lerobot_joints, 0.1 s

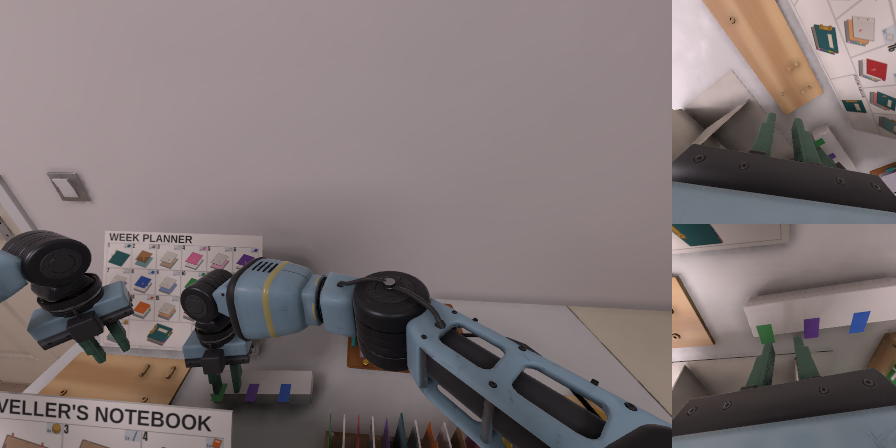R joints 99 -10 -94 50 95 -84 72, 498 95 75, -20 6 -98, -22 -97 -2, 27. L joints 118 41 -103 83 96 -82 62, 567 277 175, 0 0 -100, 37 -93 0, 24. Torso joints 456. Base. Camera 170 -28 598, 83 -27 -49, -31 -95 0
{"right_j1.pos": 99.4, "right_j2.pos": -9.6, "right_j3.pos": -94.2, "right_j4.pos": 49.9, "right_j5.pos": 94.7, "right_j6.pos": -83.9, "right_j7.pos": 71.7, "right_grip.pos": 25, "left_j1.pos": 117.7, "left_j2.pos": 41.3, "left_j3.pos": -103.3, "left_j4.pos": 82.6, "left_j5.pos": 96.4, "left_j6.pos": -82.5, "left_j7.pos": 61.8, "left_grip.pos": 22, "t1.pos": 455.8, "forward.pos": 0.0, "left.pos": 0.0, "turn_left.pos": 0.0}

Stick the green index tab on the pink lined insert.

{"right_j1.pos": 98.1, "right_j2.pos": -16.1, "right_j3.pos": -94.6, "right_j4.pos": 39.8, "right_j5.pos": 94.8, "right_j6.pos": -83.3, "right_j7.pos": 73.1, "right_grip.pos": 25, "left_j1.pos": 117.9, "left_j2.pos": 41.3, "left_j3.pos": -103.2, "left_j4.pos": 82.7, "left_j5.pos": 96.4, "left_j6.pos": -82.6, "left_j7.pos": 61.9, "left_grip.pos": 22, "t1.pos": 455.0, "forward.pos": 0.0, "left.pos": -0.2, "turn_left.pos": 0.0}
